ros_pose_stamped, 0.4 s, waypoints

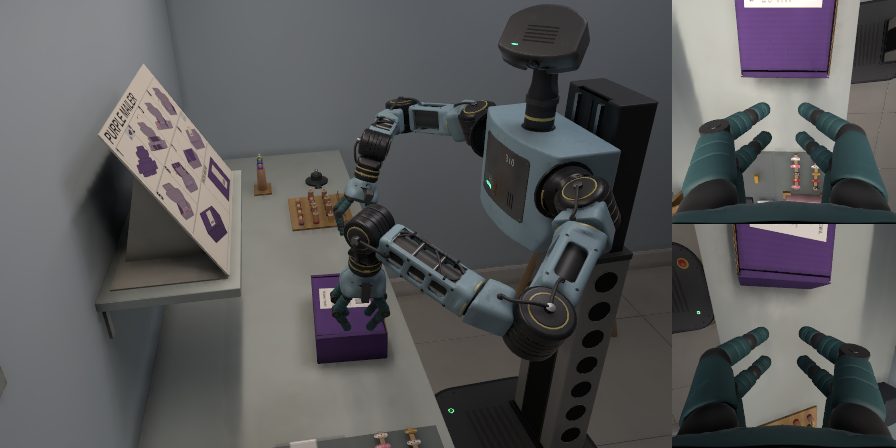R 425 -171 900, 33 17 -93, 94 -10 31, 30, tips 19 -23 131, 19 23 131, -19 23 131, -19 -23 131. L 492 196 920, 6 -18 -98, -99 11 -9, 28, tips 19 22 132, 19 -22 131, -19 -22 131, -19 22 131. Base. Camera 677 1056 1620, -15 -86 -49, -98 19 -4
right_pose: {position: {x: 0.4253, y: -0.1712, z: 0.9000}, orientation: {x: 0.719, y: 0.669, z: 0.181, w: 0.049}}
right_gripper: {position: 0.0303}
right_thumb: {thumb_x: 0.0185, thumb_y: -0.0232, thumb_z: 0.1310}
right_index: {index_x: 0.0186, index_y: 0.0233, index_z: 0.1314}
right_middle: {middle_x: -0.0186, middle_y: 0.0230, middle_z: 0.1311}
right_ring: {ring_x: -0.0186, ring_y: -0.0231, ring_z: 0.1309}
left_pose: {position: {x: 0.4915, y: 0.1965, z: 0.9203}, orientation: {x: 0.661, y: -0.744, z: 0.090, w: 0.037}}
left_gripper: {position: 0.0283}
left_thumb: {thumb_x: 0.0186, thumb_y: 0.0223, thumb_z: 0.1315}
left_index: {index_x: 0.0186, index_y: -0.0223, index_z: 0.1313}
left_middle: {middle_x: -0.0186, middle_y: -0.0221, middle_z: 0.1314}
left_ring: {ring_x: -0.0186, ring_y: 0.0216, ring_z: 0.1312}
base: {forward: 0.0000, left: 0.0000, turn_left: 0.000}

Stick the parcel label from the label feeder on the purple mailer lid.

finished: true
